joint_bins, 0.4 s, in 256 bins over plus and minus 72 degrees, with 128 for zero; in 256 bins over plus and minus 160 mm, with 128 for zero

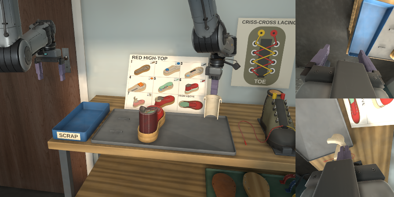R joints 22 13 13 58 -40 -80 -57, 523 -388 147, 1 0 -100, 98 -19 1, 3. L joints -9 -2 13 111 2 -101 -15, 366 328 225, 0 0 -100, 0 -100 0, 94. Torso joints 770. Base. Camera -682 -280 548, 92 16 -35, 17 -99 0

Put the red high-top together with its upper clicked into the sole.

117 118 133 148 151 118 163 0 128 128 128 128 128 128 128 255 128 128 128 128
